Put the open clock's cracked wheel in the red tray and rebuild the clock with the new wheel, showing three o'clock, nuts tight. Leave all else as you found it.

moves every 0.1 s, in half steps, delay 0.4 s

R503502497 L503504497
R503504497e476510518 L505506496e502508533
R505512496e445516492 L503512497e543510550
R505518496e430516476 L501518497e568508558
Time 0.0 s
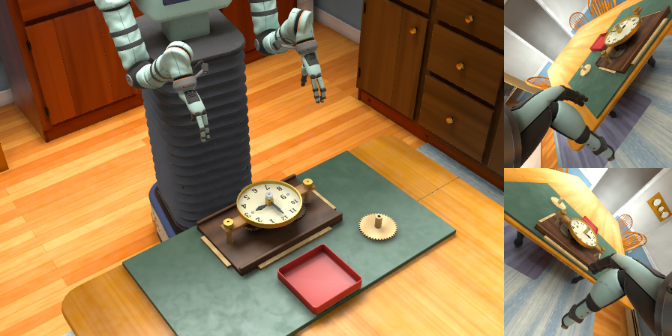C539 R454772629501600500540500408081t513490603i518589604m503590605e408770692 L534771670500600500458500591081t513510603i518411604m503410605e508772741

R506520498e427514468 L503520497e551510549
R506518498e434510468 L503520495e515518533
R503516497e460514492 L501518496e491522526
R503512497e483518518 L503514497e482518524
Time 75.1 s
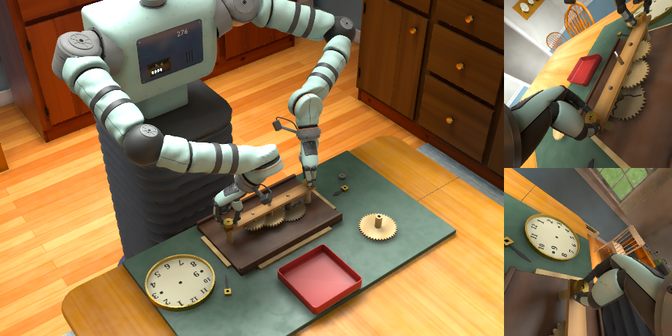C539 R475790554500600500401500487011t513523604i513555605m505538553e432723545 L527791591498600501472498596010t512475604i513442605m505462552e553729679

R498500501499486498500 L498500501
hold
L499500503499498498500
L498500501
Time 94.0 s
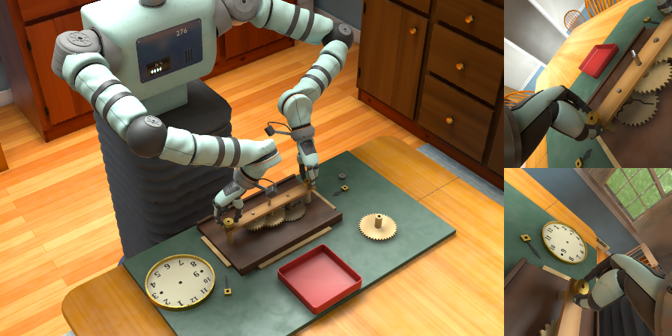C539 R475790554499600500401499484017t512519604i513558606m506538553e434718545 L527790591500600501466499594016t514480605i512440605m505462553e552732676

R496502499500572500500t501500500m500500506 L502498499500572500500m500501506
R496502501500570500500m500500504 L502500499500570500500m500500505e502482466
R499502503500574500500m500500502 L497500499500576500500m500500502
R498502501499588498500m500500502 L496500499499590503500m500500502
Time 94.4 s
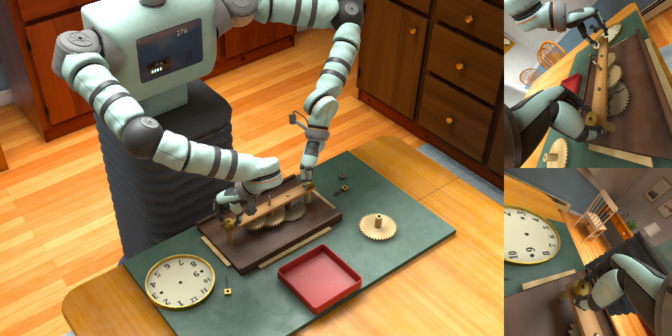C539 R475790554500600500413500550019t512517604i512561606m506537557e432717544 L527790591500600501534499594018t514482605i512439605m505463555e557715674

R496500499501598497500e417510463 L494500500499600503500
R496502499501600497500 L494500500500602500500
R496502499499600498500 L496500499502602499500m500499501
R496502501500602500500 L497500499502602499500e478502415
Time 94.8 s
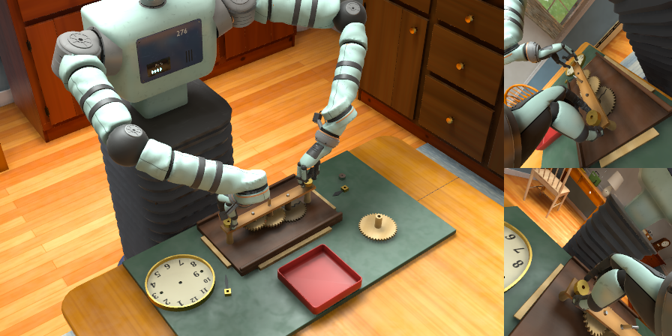C539 R475790554499600499455500590019t513517604i512561606m506536561e424718538 L528790591501600501580499560018t513482605i512439605m505464561e558711666

R498502501501602497500e430472478 L498502501499604498500
R498502501499602498500 L499502503499604498500
R498500501497592499500 L499500503501594497500
R497500505499574498500e498440492 L499500503501576497500
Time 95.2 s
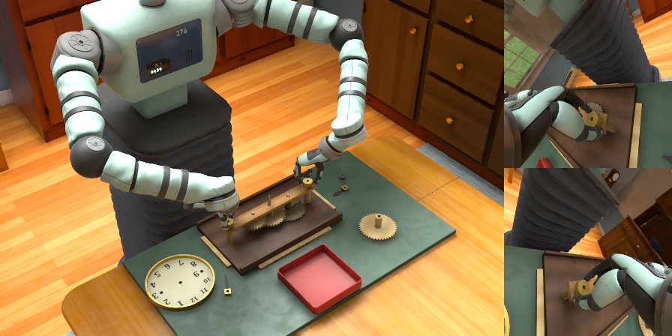C539 R475790554499600499532501595019t513517604i512561606m506536562e406719531 L527790591499600500599501486019t513482605i512439605m505464562e555717653

R497500509504562499500e480492498 L501502502501564497500
R499502509502560499500e453554504 L501502502499560496500
R499504503500574500500e448588514 L498502501499574498500
R499502498497594499500 L498502501499592498500
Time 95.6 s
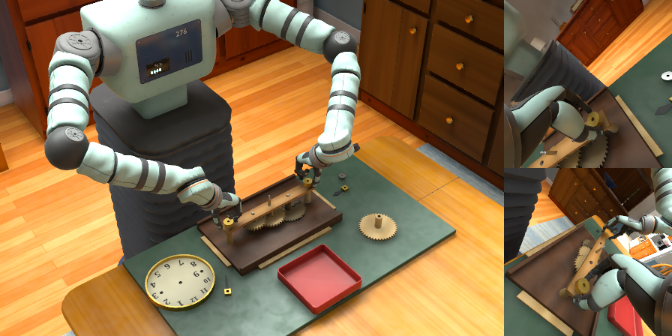C539 R475790553499600499587502549019t513517604i512561606m506536562e396710527 L527790591499600500564501423019t513482605i512439605m505463562e549718637

R501500496497604499500 L498502501499600498500
R502500499497604499500 L499502503499600498500
R501502502497604499500 L501502502499600498500
R501502502497604499500e556566539 L501502502500602500500
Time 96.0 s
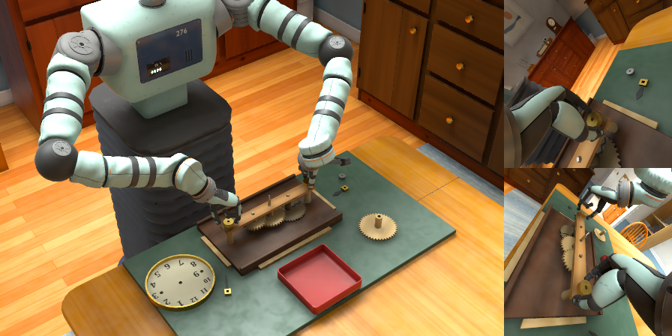C539 R474790554498600501600502498019t513517604i512561606m506536562e388719528 L527790591499600500514500401019t513482605i512439605m505463562e545718631

R501502502496602501500 L499502503500600500500
R501502502497596503500 L499502503499596498500
R499502504499562503500 L501502502499560498500
R499502504498522501500 L499502503500520500500
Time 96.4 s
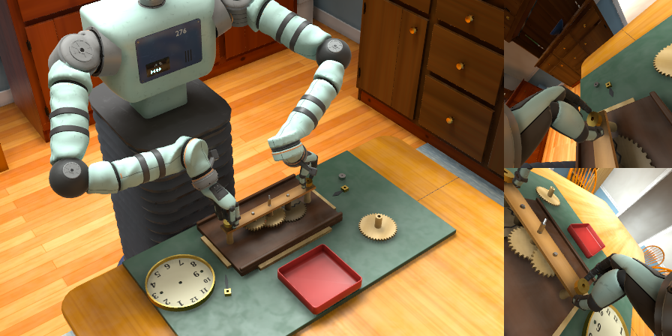C539 R474790553500600502568501427019t513517604i512561606m506536562e390737536 L527790591500600500439500421019t513482605i512439605m505463562e544720630

L498502501
hold
hold
hold
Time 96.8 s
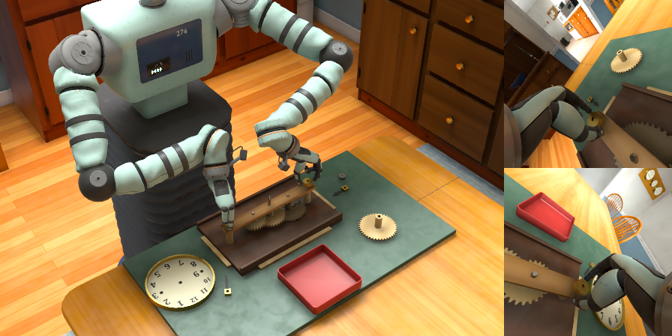C539 R475790554500600501518501402019t513517604i512561606m506536562e401751547 L527790591500600500406500466019t513482605i512439605m505463562e547726638

Rt500505500i501493499 Lt500494500i501506500
hold
Ri500494500 Lt500494500i500506500
Rt500504500i500499500 Lt500496499i500503499
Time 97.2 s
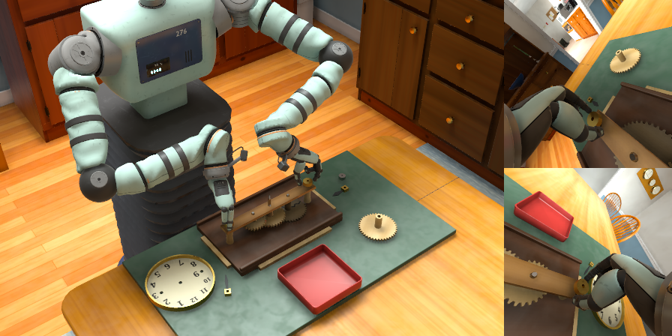C539 R475790554500600500517500402019t513517604i512561606m506536562e402751547 L527790591500600500406500466019t513482605i512439605m505463562e547726639

Rt500501500i500499500 Lt500491497i501508497m500500498
Rt500505499i501493498m500500499 Lt501485495i502514495m500500497
Rt501510497i502486496m500500498 Lt501484495i502515495
Rt501515495i502482494m500500497 Lm500500497
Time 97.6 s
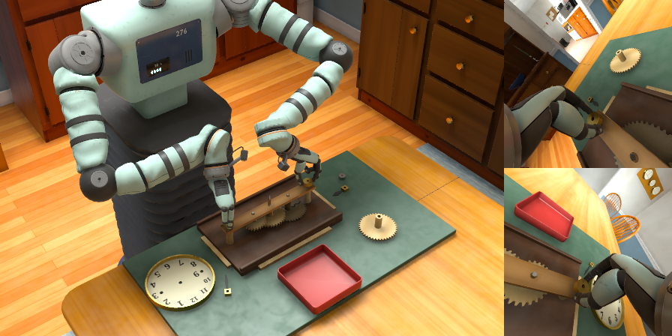C539 R475790554500600500517500402013t513522604i513558606m506536562e402751547 L527790591500600500406500466013t513478605i513443606m505463562e547726639

R498502501500480500500t501514496m500500497 L500502500500480500500t502484495
R499502503500436500500m500500497e467442447 L500502500500436500500t502487497i502512497m500500497
R498502501500404500500i503483495m500500497 L498502501500404500500t502485496i502513497
R498502501500394500500 L498500501500394500500t503484495i502514496m500500497
R499502503500392500500m500500497 L499500503500392500500
R499502504503390501500e462412457 L501502502500392500500m500500498
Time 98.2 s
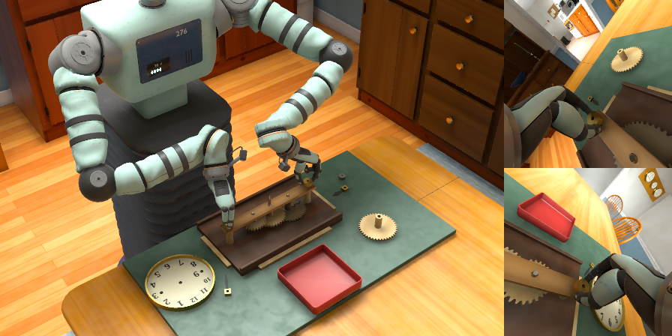C539 R475790554500600500524500403010t513524604i512556605m506536560e401750546 L527790591500600500408500460011t512477604i513445605m506463558e547725637

R499502504503390501500 L501502502500392500500
R497502505503394501500m500501498 L501500502500394500500m500499498
R497502505504404499500e553378475 L501500502500404500500
R498500501504422499500e565388486 L501502504500424500500
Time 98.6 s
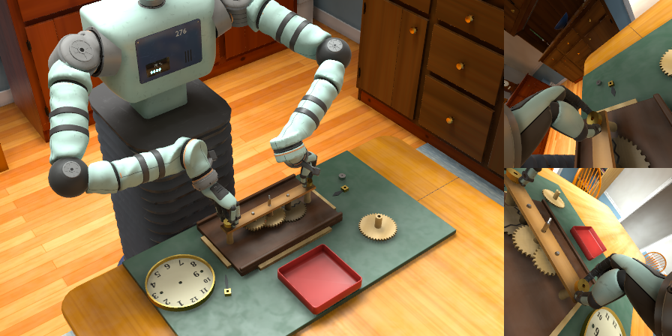C539 R475790553500600499585500447010t513524604i513556605m506536556e389734534 L527790591500600500463500407010t512477604i513444605m506463555e544718629

R501500496500438500500e535454498 L499502504498438501500
R501500497498444501500e501526504 L499500503498442501500
R498502501500428500500 L499502503500430500500
R497502503502406499500 L499502503500410500500
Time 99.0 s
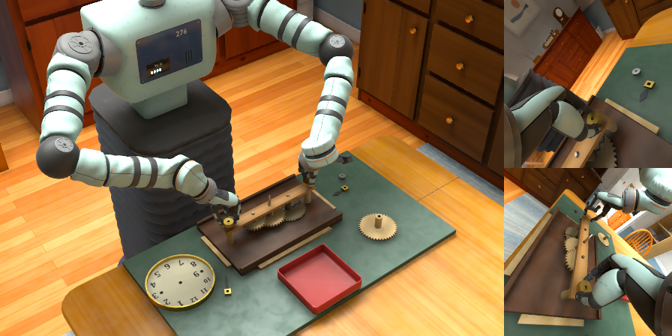C539 R474790554499600500597501525010t511524604i513556605m506537554e392712527 L527790590501600500541500409011t512477604i512444605m506462553e546717632

R499500503503394501500 L499502503498398501500
R499500503503392501500e580518521 L499502504498394501500
R499500503502392499500 L499502504498392501500
R499500503500390500500 L499502504498392501500
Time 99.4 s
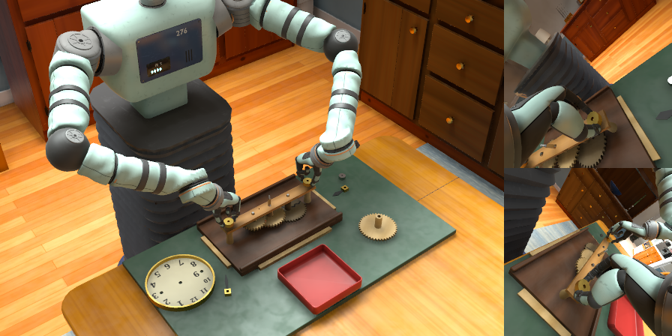C539 R475790553500600498573501568010t515524604i513556605m506537553e396713528 L527790591501600501581500441011t512477604i512444605m506462553e550717639

R499502503498390501500 L499502504497394499500e514464567
R499502503498392501500 L499504504499392498500
R499500503499404503500 L499502503499406498500e509438514
R499500503499424503500 L495502504498428501500
